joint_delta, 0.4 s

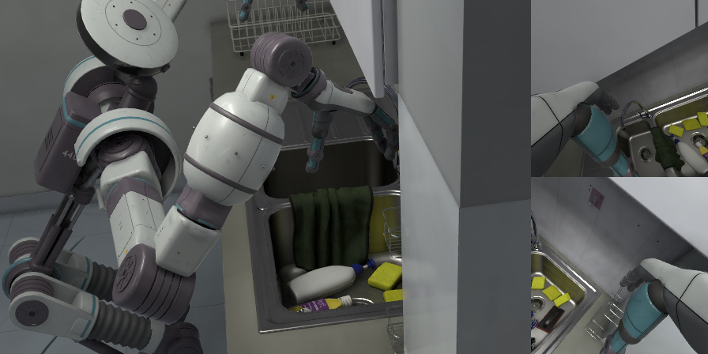R joints -44 85 131 106 96 -103 12, 478 -613 1230, 0 0 -100, 100 0 0, 119, tips 21 -14 152, 30 130 154, 6 130 155. L joints 166 26 -69 109 100 -110 86, 507 -42 1331, 0 0 -100, -100 0 0, 119, tips 21 14 152, 30 -130 154, 6 -130 154. Torso joints 285. Camera 41 -1873 1971, 19 85 -50, 96 -27 -10

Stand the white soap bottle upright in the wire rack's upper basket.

R500473483526523540491493t500507501i500493501m500493500 L501500500500501500501500
